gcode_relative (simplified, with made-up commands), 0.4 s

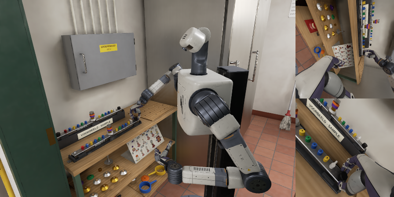R 374 -448 52, -1 -1 -100, 87 -49 0, 27, tips 15 26 124, 24 68 125, 6 68 126, -10 40 66, -22 39 59. L 215 -46 53, -29 -92 26, -64 38 66, 96, tips 15 12 123, 21 -106 124, 4 -106 125, -13 -107 122, -28 -104 102. Base. Camera 330 808 662, -4 -94 -34, -100 6 -4

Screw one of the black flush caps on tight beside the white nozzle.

T1 G91 G1 X0.5 Y-0.3 Z0.0 A-0.1 B0.1 C1.0 S26.6
T1 M100 (little) 0.8 -0.2 1.1
